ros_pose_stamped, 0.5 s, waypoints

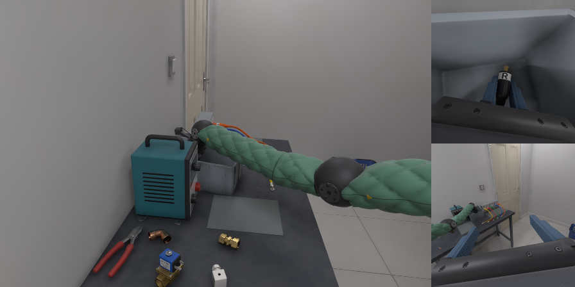R 576 60 449, 56 82 -14, 83 -55 13, 110. L 731 1153 24, 25 49 -83, 89 -45 0, 24. Camera -242 806 540, 91 20 -37, 22 -97 3
right_pose: {position: {x: 0.5764, y: 0.0596, z: 0.4491}, orientation: {x: -0.644, y: -0.394, z: -0.599, w: 0.269}}
right_gripper: {position: 0.1100}
left_pose: {position: {x: 0.7314, y: 1.1530, z: 0.0235}, orientation: {x: -0.814, y: -0.504, z: -0.246, w: 0.150}}
left_gripper: {position: 0.0238}

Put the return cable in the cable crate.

right_pose: {position: {x: 0.5764, y: 0.0595, z: 0.4491}, orientation: {x: -0.643, y: -0.394, z: -0.599, w: 0.269}}
left_pose: {position: {x: 0.7309, y: 1.1511, z: 0.0353}, orientation: {x: -0.814, y: -0.503, z: -0.247, w: 0.151}}
left_gripper: {position: 0.0478}
